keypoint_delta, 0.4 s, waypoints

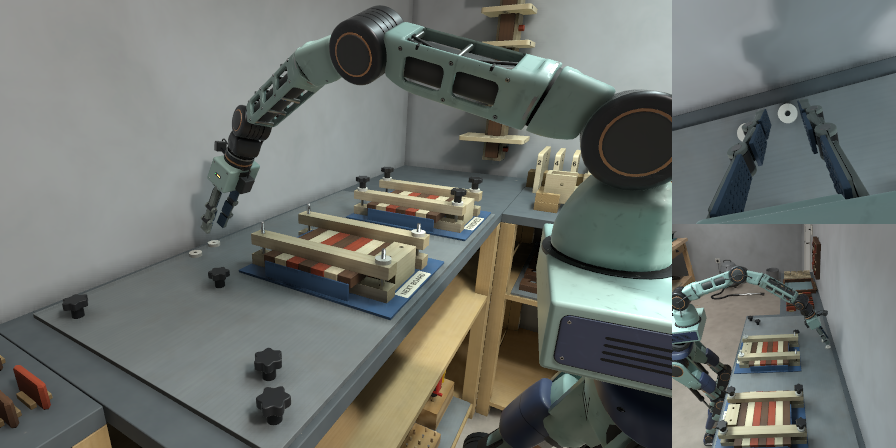R -295 325 977, -42 87 27, 54 0 84, 39. Base. Camera 401, 0 32 95, 100 0 0

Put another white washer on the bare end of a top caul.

R491541506497500497505498508 B500500500
